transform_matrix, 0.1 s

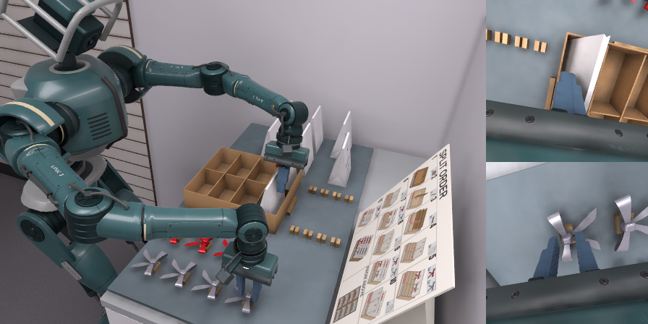R 601 -289 51, 0 0 -100, -99 13 0, 24. L 612 14 127, -3 -26 -97, -99 14 0, 0. Base. Camera 731 -839 778, -22 80 -55, 96 27 1
right matrix: -0.134 -0.991 -0.002 0.601 -0.991 0.134 -0.002 -0.289 0.003 0.001 -1.000 0.051; gripper: 0.024
left matrix: -0.131 -0.991 -0.035 0.612 -0.957 0.135 -0.258 0.014 0.260 0.000 -0.966 0.127; gripper: 0.000
base: 0.000 0.000 0.000

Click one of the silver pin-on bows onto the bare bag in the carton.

right matrix: -0.134 -0.991 -0.002 0.601 -0.991 0.134 -0.003 -0.289 0.003 0.002 -1.000 0.044
left matrix: -0.130 -0.991 -0.035 0.613 -0.957 0.135 -0.258 0.014 0.260 0.000 -0.966 0.127
